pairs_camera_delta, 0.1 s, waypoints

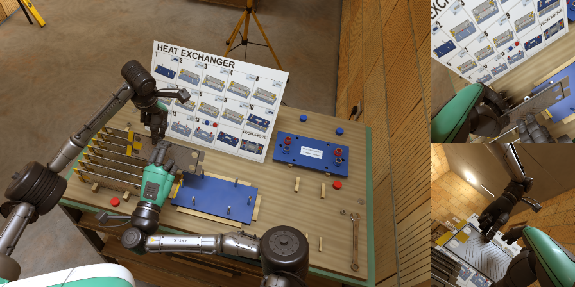R -139 49 864, 20 -40 89, 14 -89 -43, 90, tips 15 -6 124, 24 100 125, 6 99 125, -10 40 66, -21 39 60. L -164 -11 884, -15 89 44, -19 41 -89, 0, tips 14 -41 124, 24 -52 125, 4 -53 124, -10 -42 56, -22 -42 51. Base. Camera 907, 4 -59 -81

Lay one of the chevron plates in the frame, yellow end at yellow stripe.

R: position x=-2 y=-11 z=+13 rotation rx=+0.0 ry=+0.1 rz=+0.4 thumb thumb_x=+0 thumb_y=+0 thumb_z=+0 index index_x=+0 index_y=+0 index_z=+0 middle middle_x=+0 middle_y=+0 middle_z=+0 ring ring_x=-1 ring_y=+0 ring_z=+0 little little_x=+0 little_y=+0 little_z=+1 | L: position x=+0 y=+0 z=+0 rotation rx=+0.5 ry=+0.3 rz=-0.2 grip=+1 thumb thumb_x=+6 thumb_y=-34 thumb_z=-18 index index_x=-5 index_y=+19 index_z=-10 middle middle_x=+1 middle_y=+16 middle_z=-9 ring ring_x=+0 ring_y=+0 ring_z=+0 little little_x=+0 little_y=+0 little_z=+0 | base forward=+0 left=+1 turn_left=+0.0
